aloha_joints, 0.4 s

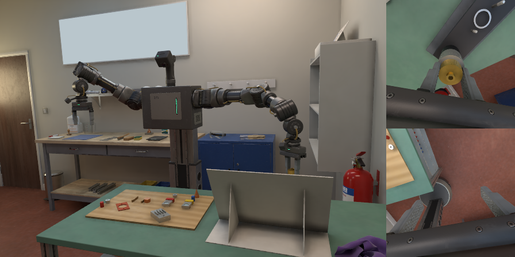R joints 141 46 -130 115 -76 30 151, 454 -365 390, 0 0 -100, 0 -100 0, 110. L joints 105 69 -135 47 -69 25 -148, 396 769 171, 0 0 -100, -62 -78 0, 39. Torso joints 869. Base. Camera 1714 855 557, -91 -39 -14, -39 92 -4
[1.824, 1.213, -2.357, 0.824, -1.211, 0.429, -2.588, 0.35, 2.458, 0.802, -2.270, 2.010, -1.325, 0.520, 2.631, 1.00, 0.869, 0.000, 0.000, 0.000]

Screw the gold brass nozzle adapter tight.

[1.833, 1.211, -2.372, 0.826, -1.207, 0.436, -2.702, 0.49, 2.460, 0.800, -2.270, 2.007, -1.327, 0.523, 2.629, 1.00, 0.868, 0.000, 0.000, 0.000]
